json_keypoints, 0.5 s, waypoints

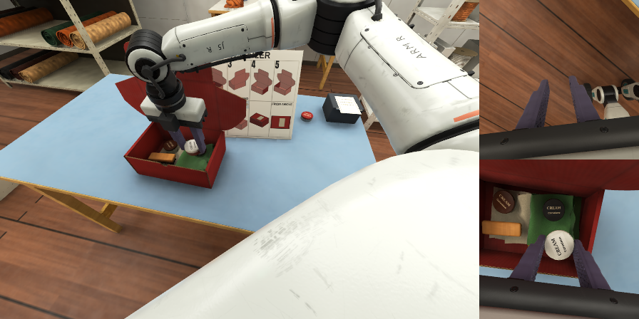R 501 -105 116, 11 -11 -99, -70 -72 1, 49. L 439 420 167, 0 0 -100, 3 -100 0, 35. Base. Head -32 52. Camera 134 -40 491, 53 -33 -78, -52 -85 0
{"right": {"points": [488.6, -91.6, 234.8, 525.2, -80.4, 116.0, 477.5, -129.7, 116.5]}, "left": {"points": [438.4, 420.3, 287.4, 439.6, 392.5, 167.4, 437.8, 447.9, 167.4]}, "base": [0.0, 0.0, 0.000], "head": [-0.552, 0.899]}

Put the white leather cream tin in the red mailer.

{"right": {"points": [501.4, -80.0, 192.6, 535.3, -72.1, 74.1, 494.8, -114.9, 74.3]}, "left": {"points": [438.3, 420.5, 287.2, 439.6, 392.7, 167.3, 437.8, 448.1, 167.2]}, "base": [0.1, 0.0, 0.000], "head": [-0.550, 0.899]}
